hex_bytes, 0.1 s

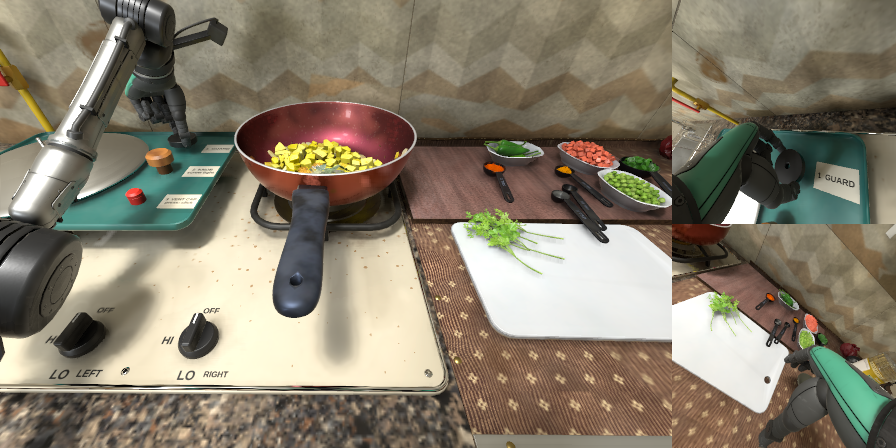R 451 199 173, 0 100 0, 0 0 100, 96, tips 15 -12 123, 21 106 124, 4 106 125, -13 107 122, -28 104 102. L -302 224 528, 0 100 -1, 64 0 -77, 29, tips 15 -17 124, 15 -77 125, 6 -45 63, -10 -43 56, -22 -41 51. Base. Head 0 24. Camera 304, 0 65 76, 100 0 0

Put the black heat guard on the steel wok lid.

8008008008008008000008008008008008008008008008008008008008008008007E87FA72F800800800D8D800800800800800800800800800800800800800800800800800800800800
